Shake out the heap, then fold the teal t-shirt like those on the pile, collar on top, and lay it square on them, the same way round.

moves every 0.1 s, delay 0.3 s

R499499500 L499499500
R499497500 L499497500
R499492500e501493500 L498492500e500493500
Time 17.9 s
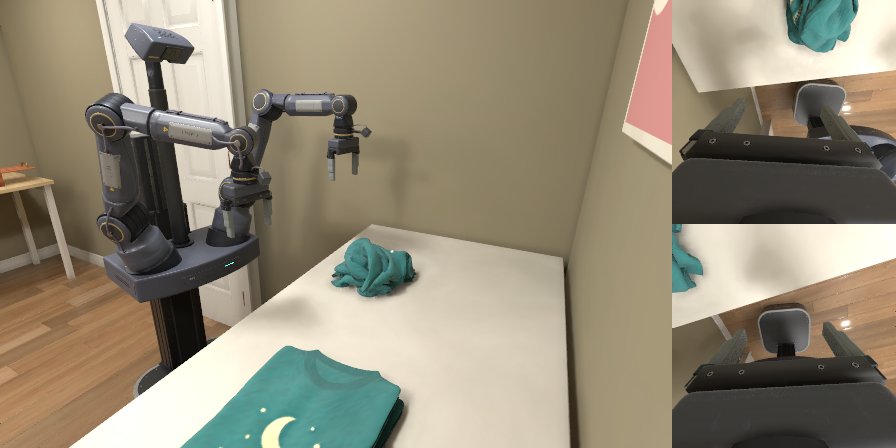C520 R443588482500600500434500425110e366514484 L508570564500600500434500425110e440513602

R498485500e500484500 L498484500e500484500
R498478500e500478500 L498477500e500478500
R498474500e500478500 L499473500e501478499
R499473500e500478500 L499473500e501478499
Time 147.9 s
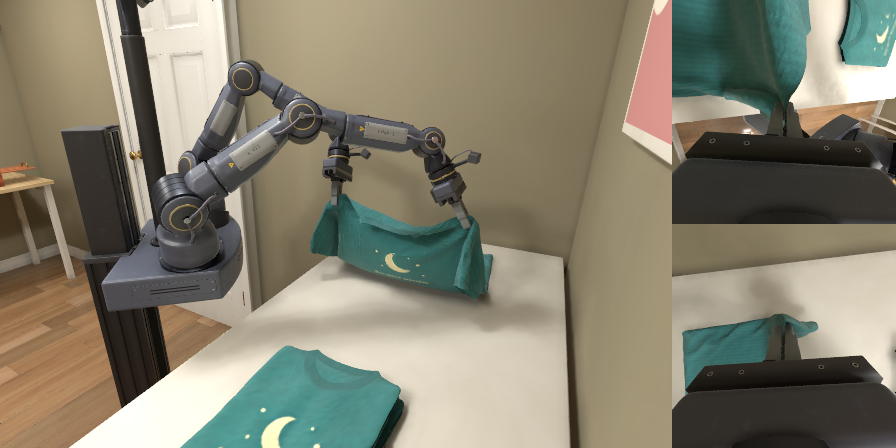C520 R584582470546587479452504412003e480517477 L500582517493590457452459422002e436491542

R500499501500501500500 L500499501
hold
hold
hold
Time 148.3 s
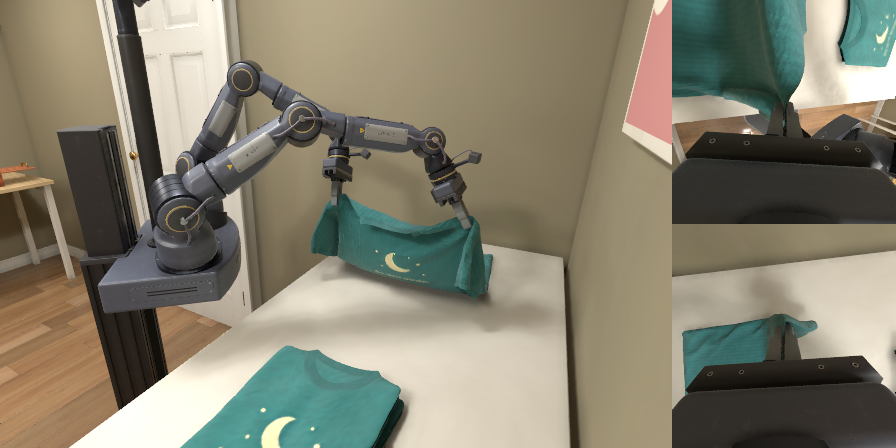C520 R584582469546587480452505412003e480519476 L500582516493590457453459422002e435491540

R498499500
hold
hold
hold
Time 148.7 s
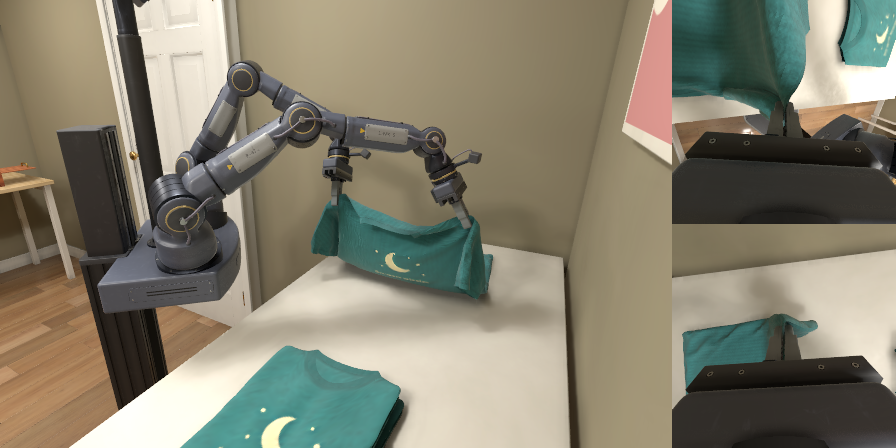C520 R584582469545587479452505413003e480519476 L500582517493590457453459422002e435491540

hold
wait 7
R493509489499500501500 L493509490
R487519479499501503500 L487519479500500501500
R485523474499501503500 L484523474499501502500
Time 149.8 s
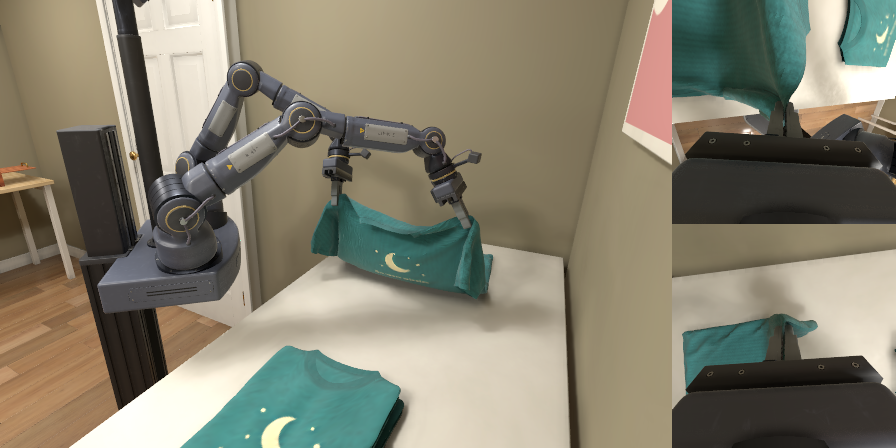C520 R584582469545587479452505413003e480519476 L500582517493590457453459422002e435491540

R486522474498501503500 L485522475499500502500
R486522475498500503500 L485522476499500502500
R486521476498500504500 L486522476
R486521477499501504500 L486521477500501501500
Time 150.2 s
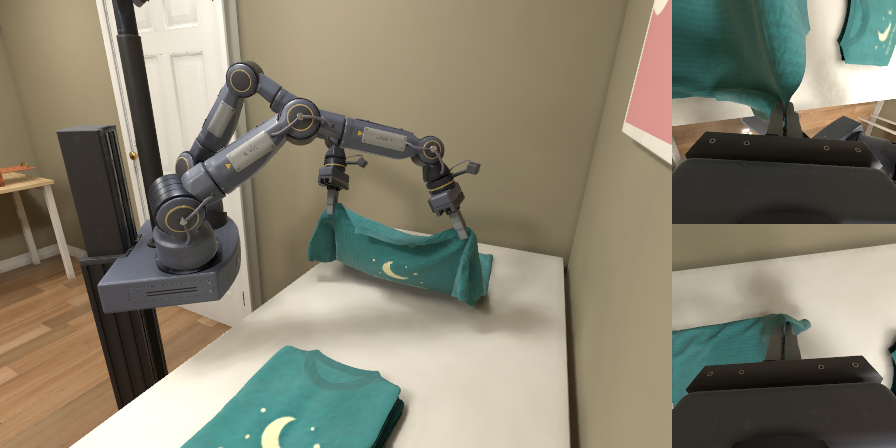C520 R580589461542588478451502413003e479516474 L496589508491590457453458423002e436493536

R487520478499501503500 L486520479500501502500
R487519478498501503500 L487519479e506509485
R487519478498501504500 L487520480499500501500e506510485
R488518480498501504500 L488518480499500501500
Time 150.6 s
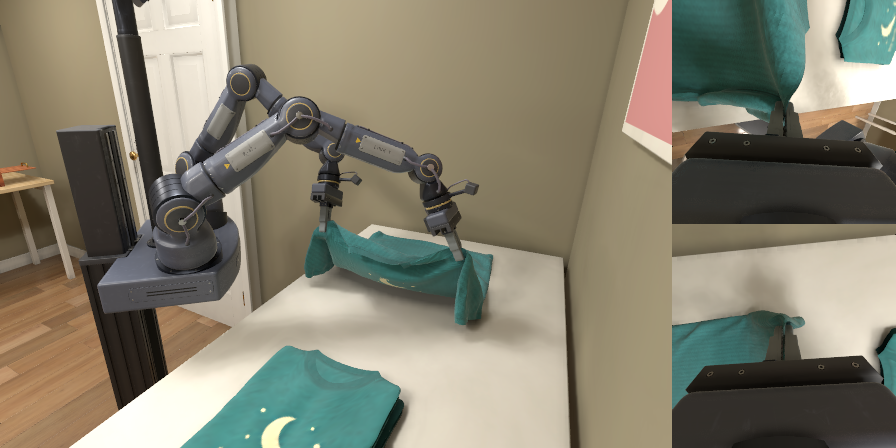C520 R574599451537590476450497413003e480516470 L490599498489589457453457423002e438495531

R488518481498501503500 L488518481499500502500
R488518481498501503500 L488518481
R489517481498500503500 L488517482499500501500
R489516482499500504500 L489516483
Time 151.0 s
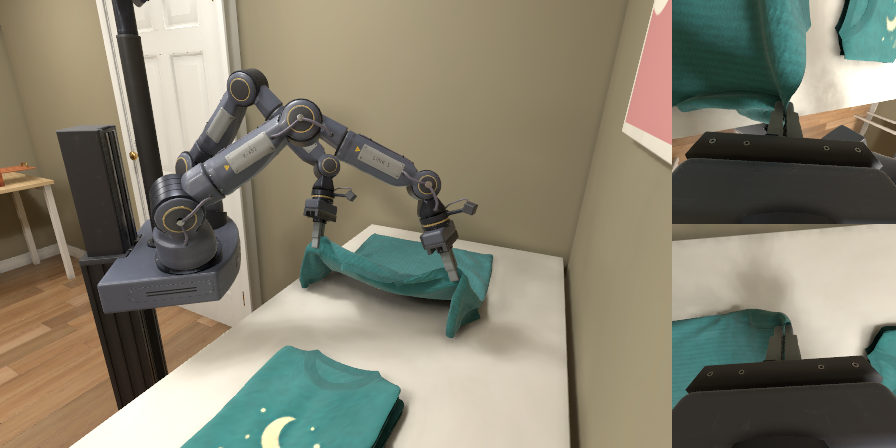C520 R570606443533591474450493414003e481518468 L486606491487589456454455423002e439498527

R489515484499501503500 L489516484
R490515485499501503500 L489516485
R490515485499501503500 L490515485
R490514485499501504500 L491514485
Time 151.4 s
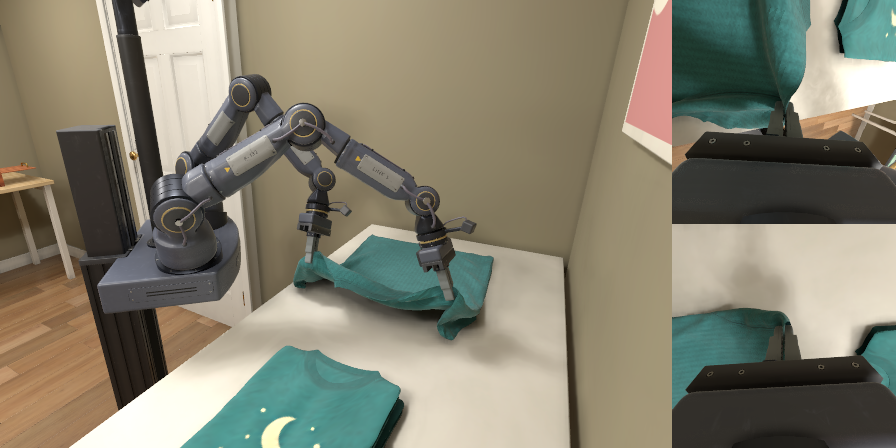C520 R566614435528592472450489414003e483520465 L481614483485588456455454424002e441502522

R491512487499500503500 L492512487
R494507493499500502500 L494508492
hold
hold
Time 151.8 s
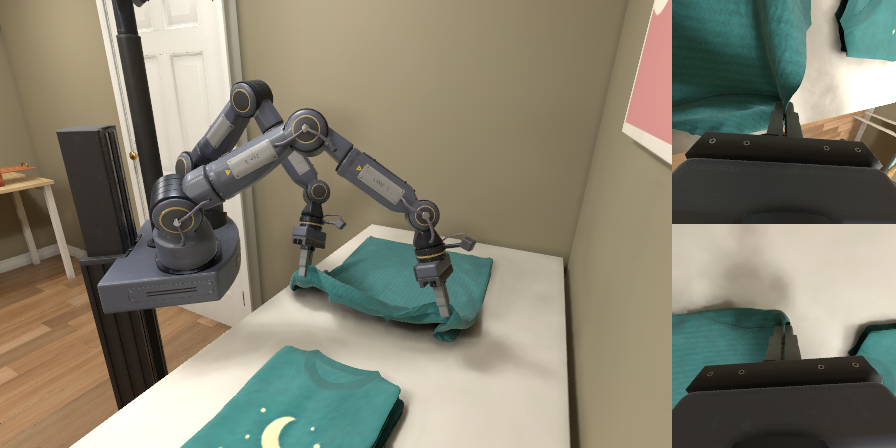C520 R562622428523593470449485415003e485523462 L477622475485588456455454424002e443506518

hold
R499499500
hold
hold
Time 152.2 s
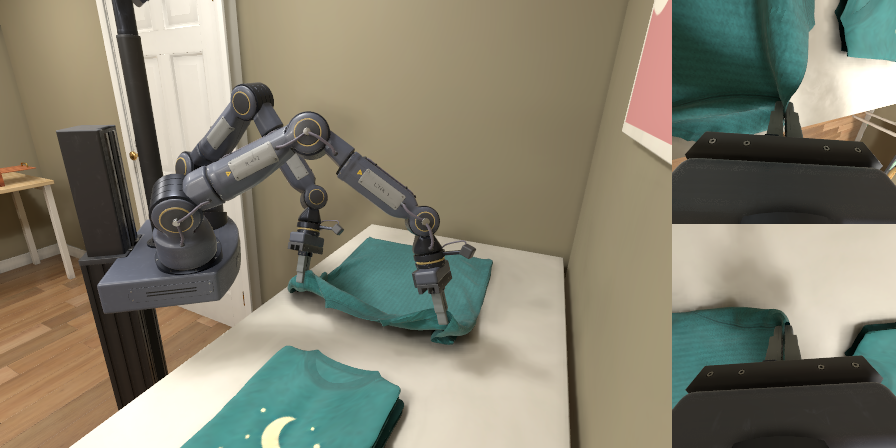C520 R561623426522593470449484415003e485524462 L476623474485588456455454424002e443507517

hold
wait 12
R498510499501500500500 L498510499501500500500
R497522497502500499500 L497521497503500500500e505516485
R497527495503499499500 L496526496504501500500
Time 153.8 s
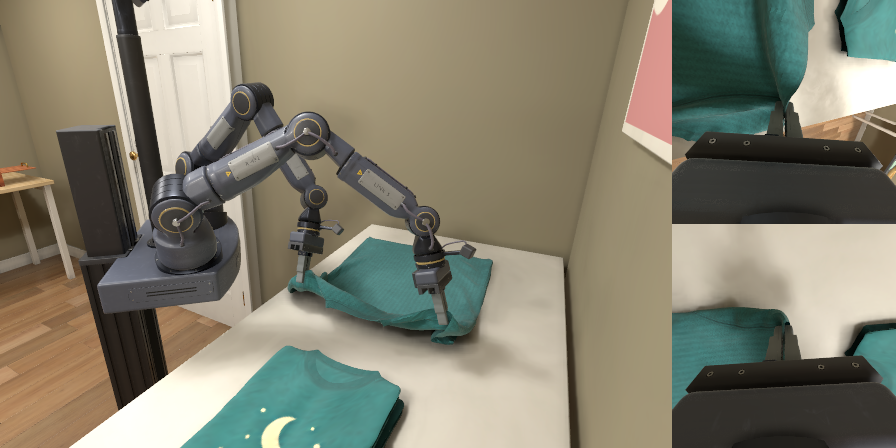C520 R561623426522593470449484415003e485524461 L476623474485588456455454424002e443507517

R497523495503499499500 L496523496504501500500
R497519497503500499500 L496520497504500499500
R498517498503500499500 L497517498504500499500
R498513499503499499500 L497513499504500499500
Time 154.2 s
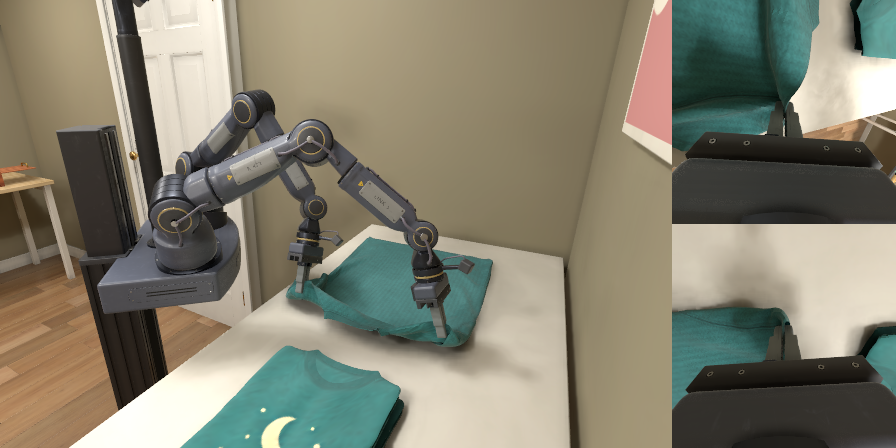C520 R560633424523594473450488414003e488529458 L475632473484590460454458422002e445513511

R498511499503499500500 L498511500504500500500
R498507500503500500500 L498507500503500500500
R499504500503500499500 L498505501503500500500
L499502501502500499500
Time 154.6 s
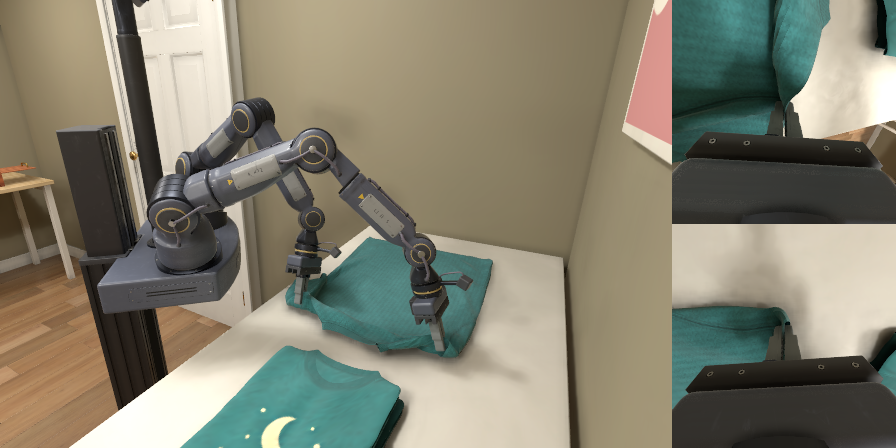C520 R560639424524594477450492414003e489531455 L475638472485593465454462420002e445517507

hold
hold
hold
hold
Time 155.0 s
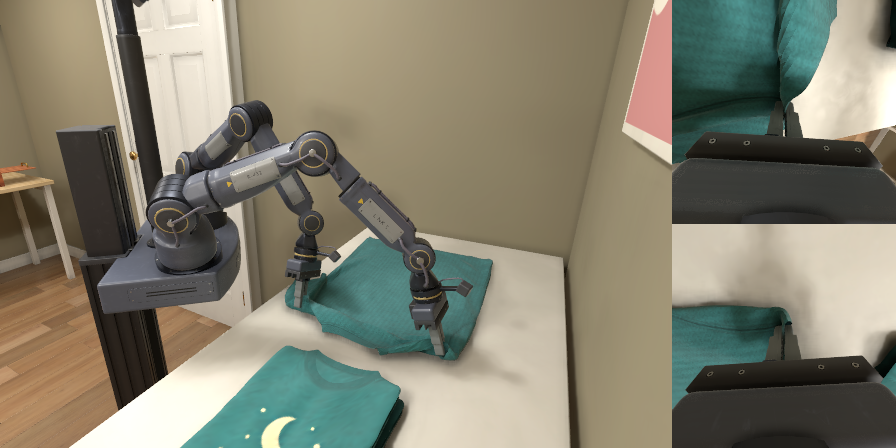C520 R560641424525595480450495413003e489532452 L474640472486594469454466418002e444518504

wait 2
R498498501500500501527 L499498501500500500527
R497497500 L498497500501500500500
R495497496 L495497495
R493497490 L493497489502500499500
R491496486 L491497486502500499500
R491495485500500500503 L490496485502500499500
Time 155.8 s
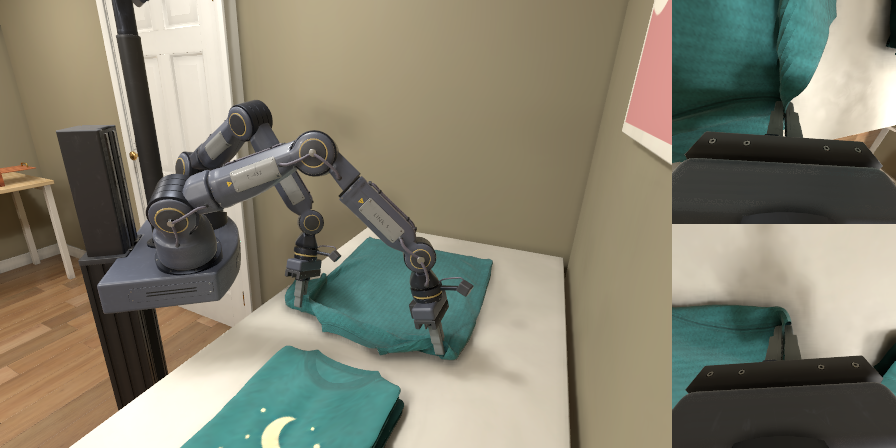C520 R559640424524595480450494413003e489532452 L474640472485594469454466418004e443518504

R492491488 L492491488502500499500
R494484492 L495485492502500499504
R494476495 L497476494502500499500e480488492
R495468497500500500504 L496470496502500499506
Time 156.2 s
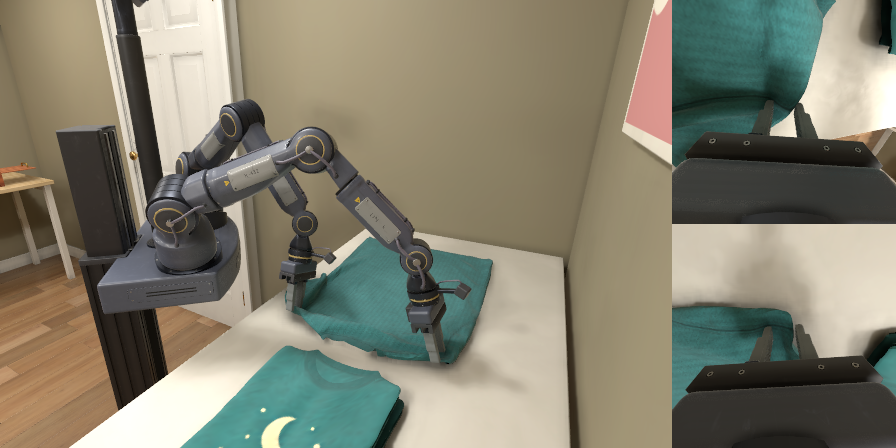C520 R556640418523595480450494413032e488529448 L471639466486595472453469417029e439518499

R495460498 L498462496502500498500
R495459499 L499461498502500499500
R497472500 L499473499
R499488500 L499489501501500500500
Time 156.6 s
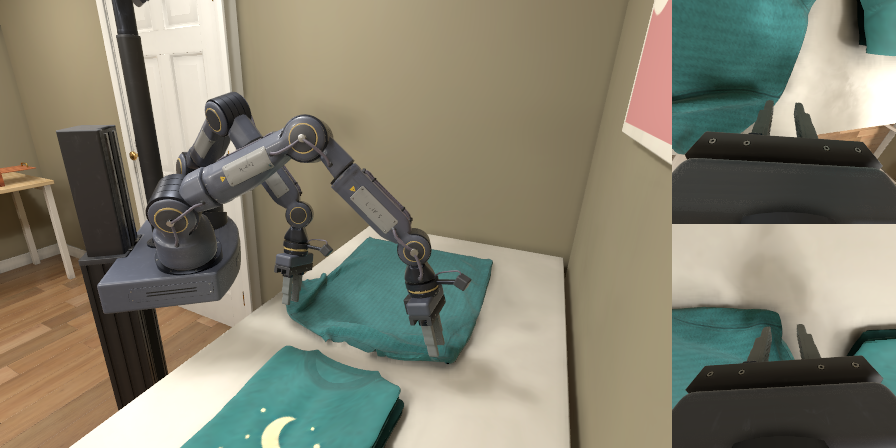C520 R554628415524595481450495413036e483519447 L469628463488596475453472416033e428510497

hold
hold
R498499501
hold
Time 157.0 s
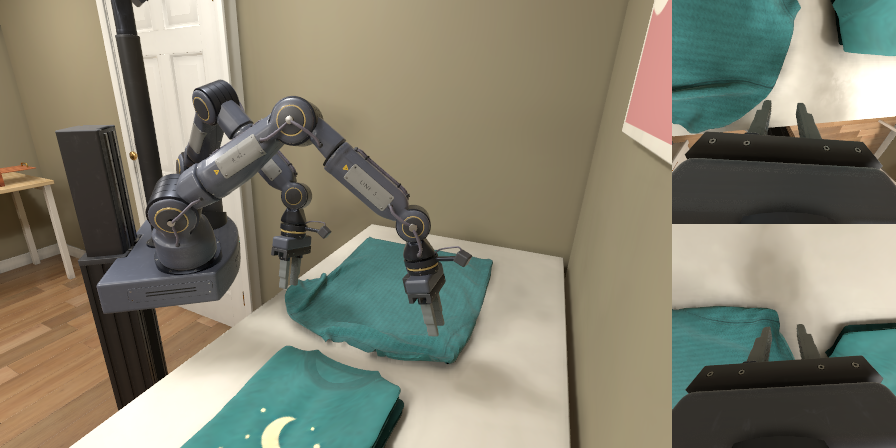C520 R553619415523595481450494413036e481515446 L469619462489597477453474416035e425507497

hold
hold
R493490510500497501500 L502491517501497500500
R487481519501494502500 L505482535502494500500
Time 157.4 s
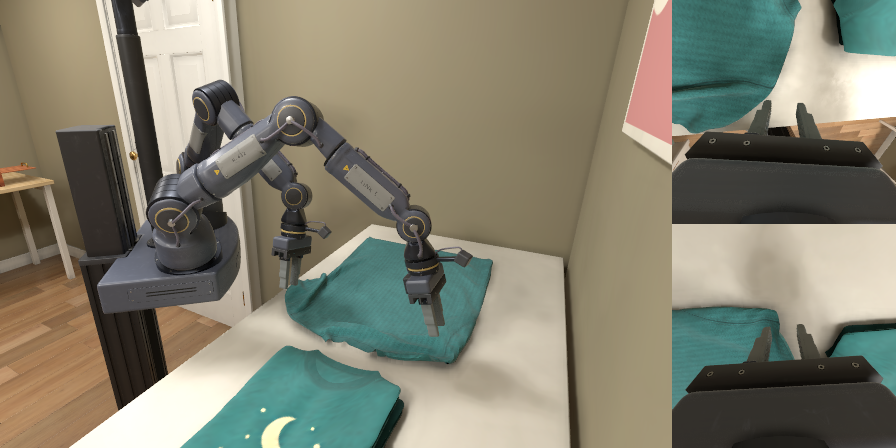C520 R553619415523595480450494413036e481515447 L469619462489597477453474416035e425507497

R484476523501492503500 L506477544502493499500e494481517
R484477522501492503500 L505477544503493499503
R484478521501493503500 L505478541503493500500
R484477521501493503503 L506478542503492500500
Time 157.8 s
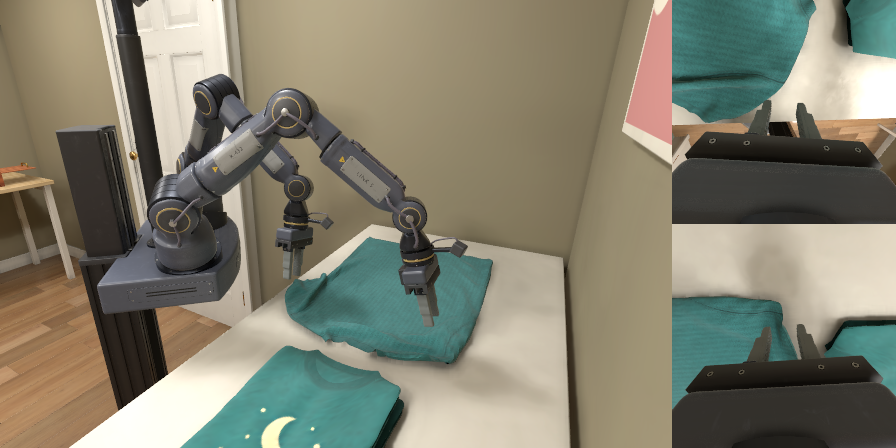C520 R549613421522596483457494410036e476509448 L472613474491597478458476412035e423501503

R485477522501492503500 L506478543503492500500
R484477522501492504500 L506478543503492500500
R484478521501492504500 L506478542503493500500e494489515
R485478522501493503500 L506478543503493500500e494490513
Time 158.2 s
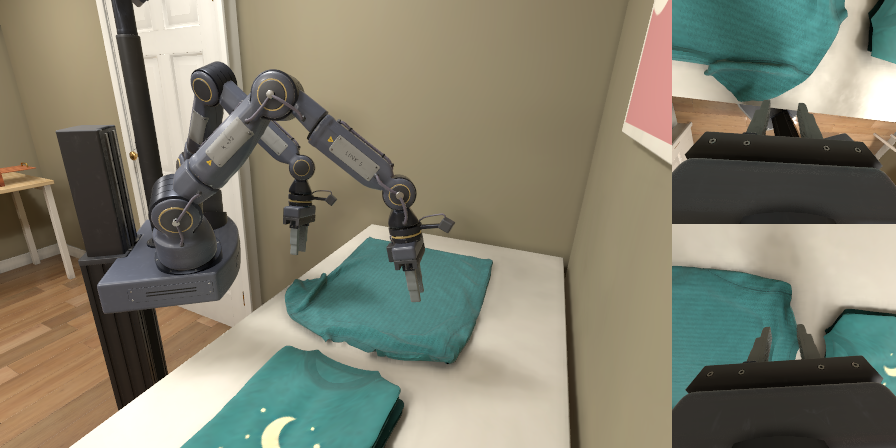C520 R543604430520597487467494406036e469500449 L475604492493598481468480407038e421494511

R484478522501493503500 L505478542503493500500
R484477521501493503500 L505478542503492500500
R484477522501492503500 L506478543504492500500
R484477522501492503500 L506478543504492499503
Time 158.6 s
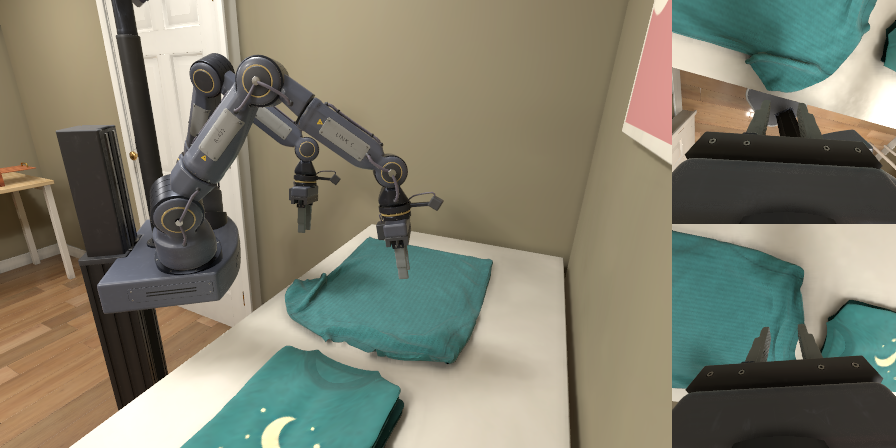C520 R538596438517598490477494403039e464496450 L478596507495599484477483404038e419490516

R484477522501492504503 L506477543503492499500
R483477522501492504500 L506477544503493500500e499495513
R484477522501492503500 L506478544503493500500e501497511
R484478521501493503500 L505479541503493500500e501497511
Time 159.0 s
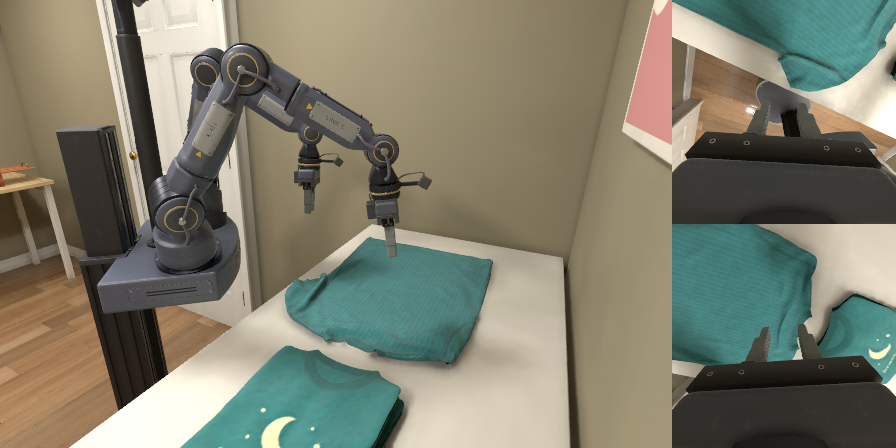C520 R532587447513599493488495401039e457490450 L481587525497599488489488401038e417486523

R484477522501493503500 L505477543503492500500e502497513
R484477522501492503500 L506477542503492500500e504498513
R484477521501492503500 L506478543503492500500e505499513
R484478521501493504500 L506479542503493499500e506500512
